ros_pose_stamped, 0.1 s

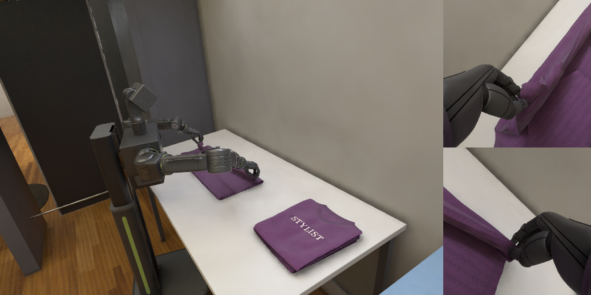R 561 -61 57, 16 4 -99, 96 24 17, 1, tips 14 36 102, 19 49 105, 4 50 105, -10 45 103, -23 47 92. L 355 412 109, 15 -2 -99, -99 4 -15, 1, tips 16 -36 102, 18 -49 105, 4 -48 104, -10 -44 102, -24 -46 92. Base. Camera 192 -1273 804, 17 90 -41, 96 -23 -12
right_pose: {position: {x: 0.5606, y: -0.0610, z: 0.0567}, orientation: {x: 0.611, y: 0.787, z: 0.065, w: 0.052}}
right_gripper: {position: 0.0008}
right_thumb: {thumb_x: 0.0137, thumb_y: 0.0363, thumb_z: 0.1024}
right_index: {index_x: 0.0185, index_y: 0.0492, index_z: 0.1048}
right_middle: {middle_x: 0.0037, middle_y: 0.0502, middle_z: 0.1048}
right_ring: {ring_x: -0.0104, ring_y: 0.0451, ring_z: 0.1025}
right_little: {little_x: -0.0229, little_y: 0.0466, little_z: 0.0920}
left_pose: {position: {x: 0.3546, y: 0.4115, z: 0.1091}, orientation: {x: -0.689, y: 0.721, z: -0.059, w: 0.047}}
left_gripper: {position: 0.0007}
left_thumb: {thumb_x: 0.0164, thumb_y: -0.0355, thumb_z: 0.1025}
left_index: {index_x: 0.0177, index_y: -0.0494, index_z: 0.1054}
left_middle: {middle_x: 0.0037, middle_y: -0.0482, middle_z: 0.1041}
left_ring: {ring_x: -0.0104, ring_y: -0.0436, ring_z: 0.1024}
left_little: {little_x: -0.0236, little_y: -0.0459, little_z: 0.0917}
base: {forward: 0.0000, left: 0.0000, turn_left: 0.000}

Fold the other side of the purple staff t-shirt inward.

right_pose: {position: {x: 0.5501, y: -0.0638, z: 0.0457}, orientation: {x: 0.610, y: 0.787, z: 0.070, w: 0.057}}
right_gripper: {position: 0.0000}
right_thumb: {thumb_x: 0.0153, thumb_y: 0.0511, thumb_z: 0.0955}
right_index: {index_x: 0.0175, index_y: 0.0393, index_z: 0.1009}
right_middle: {middle_x: 0.0039, middle_y: 0.0453, middle_z: 0.1026}
right_ring: {ring_x: -0.0104, ring_y: 0.0457, ring_z: 0.1025}
right_little: {little_x: -0.0227, little_y: 0.0475, little_z: 0.0920}
left_pose: {position: {x: 0.3277, y: 0.4041, z: 0.0757}, orientation: {x: -0.648, y: 0.757, z: -0.067, w: 0.049}}
left_gripper: {position: 0.0000}
left_thumb: {thumb_x: 0.0144, thumb_y: -0.0495, thumb_z: 0.0964}
left_index: {index_x: 0.0172, index_y: -0.0382, index_z: 0.1006}
left_middle: {middle_x: 0.0039, middle_y: -0.0446, middle_z: 0.1025}
base: {forward: 0.0000, left: 0.0001, turn_left: 0.000}
